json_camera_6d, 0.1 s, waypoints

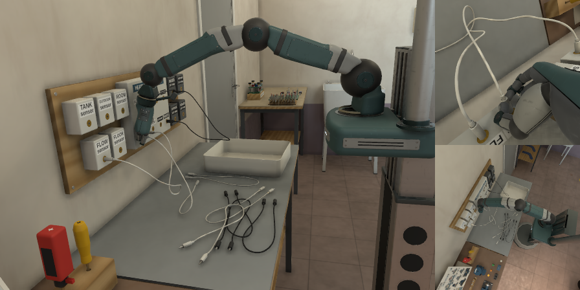R -263 -23 1238, -22 53 82, -16 81 -56, 0, tips 20 35 106, 19 56 108, 6 45 63. Base. Camera 566, -5 -96 -28
{"arm": {"position": [-0.263, -0.023, 1.238], "rotation": [0.962, 0.256, 0.092, -0.161, 0.811, -0.563], "gripper": 0.000, "thumb": [0.020, 0.035, 0.106], "index": [0.019, 0.056, 0.108], "middle": [0.006, 0.045, 0.063]}, "base": [0.000, 0.000, 0.000]}

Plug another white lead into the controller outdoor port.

{"arm": {"position": [-0.279, -0.026, 1.243], "rotation": [0.960, 0.262, 0.097, -0.164, 0.811, -0.561], "gripper": 0.000, "thumb": [0.022, 0.062, 0.087], "index": [0.024, 0.032, 0.087], "middle": [0.006, 0.045, 0.063]}, "base": [0.000, 0.000, 0.000]}
